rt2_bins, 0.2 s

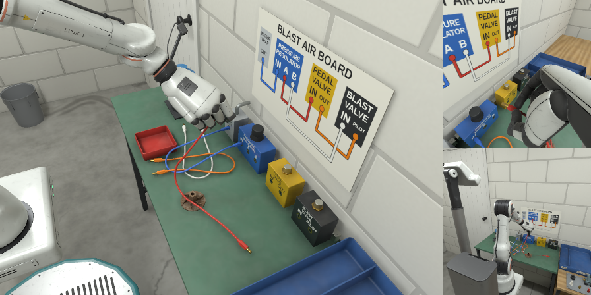R 674 16 254, 49 16 -86, 30 -95 -1, 0, tips 25 53 155, 26 78 157, 10 63 90, -14 61 80, -31 59 73. Base. Camera 353 -635 796, 33 66 -67, 90 -44 1

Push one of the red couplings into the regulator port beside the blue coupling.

0 135 136 101 136 138 102 255 128 128 128 128 128 128 128 128 128 128 128 128 128 128 128 128 128 128
